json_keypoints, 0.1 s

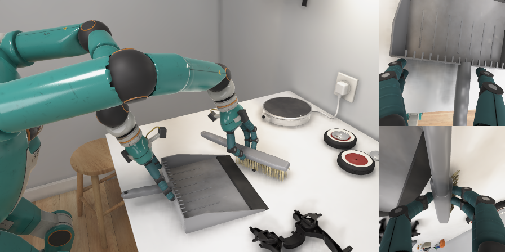R 699 -229 57, 28 -21 -94, 84 52 14, 30, tips 0 -23 145, 12 24 146, -12 24 146. L 446 -225 38, 37 -11 -92, 0 -99 12, 126, tips 0 75 145, 12 -74 147, -12 -74 147. Camera 320 -840 568, 28 81 -51, 93 -36 -6
{"right": {"points": [664.7, -204.5, 169.8, 677.6, -242.1, 53.8, 719.6, -216.2, 60.8], "thumb": [0.0, -23.2, 144.6], "index": [11.5, 23.9, 145.9], "middle": [-11.5, 23.6, 146.0]}, "left": {"points": [401.6, -211.4, 148.5, 445.6, -297.2, 46.4, 445.5, -152.1, 28.9], "thumb": [0.0, 75.2, 145.4], "index": [11.5, -74.0, 146.6], "middle": [-11.5, -74.0, 146.6]}}

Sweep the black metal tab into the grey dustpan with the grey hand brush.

{"right": {"points": [655.2, -204.9, 168.5, 667.9, -241.6, 53.6, 700.3, -228.6, 58.4], "thumb": [0.0, 0.0, 134.5], "index": [11.5, 5.0, 139.7], "middle": [-11.5, 3.9, 139.3]}, "left": {"points": [401.9, -211.6, 148.4, 446.0, -297.4, 46.2, 445.7, -152.3, 28.8], "thumb": [0.0, 75.1, 145.4]}}
